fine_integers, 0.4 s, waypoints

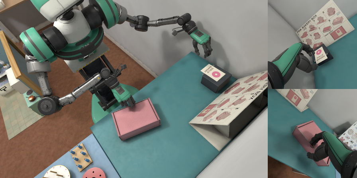R 450 6 822, 8 0 -100, 100 5 8, 36, tips 15 21 124, 23 72 125, 6 73 125, -10 40 66, -21 39 60. L 538 496 901, 34 -1 -94, -94 0 -34, 38, tips 15 -20 124, 24 -73 125, 6 -73 125, -10 -40 66, -21 -39 59. Camera 921 -145 1633, -53 23 -82, 60 78 -17
44993,642,82212,21217,22357,888,3610,1509,2141,12443,2336,7230,12488,614,7273,12547,-999,3980,6577,-2142,3949,5952,53763,49597,90076,-20361,20317,-3677,3840,1495,-1999,12445,2408,-7344,12514,597,-7334,12546,-976,-4048,6597,-2138,-3871,5926

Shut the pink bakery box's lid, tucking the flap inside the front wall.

45066,49,84007,20829,22917,904,3512,1509,2240,12443,2336,7326,12587,651,7154,12575,-1004,4003,6510,-2098,3955,5944,54334,49524,87603,-19313,19543,-4998,3570,1495,-2299,12445,2410,-7142,12515,597,-7034,12546,-979,-4046,6607,-2114,-3868,5915
